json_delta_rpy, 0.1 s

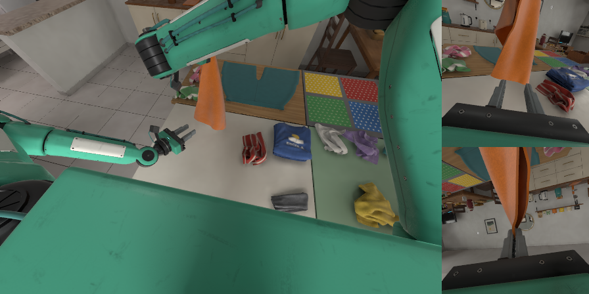R 617 166 1279, 93 -25 -26, 26 97 0, 3. L 495 238 984, 87 -47 -17, -48 -88 1, 36. Base. Head 12 58. Camera 122 18 1501, 52 11 -85, 21 -98 0

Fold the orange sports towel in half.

{"right": {"grip": 0.00}}
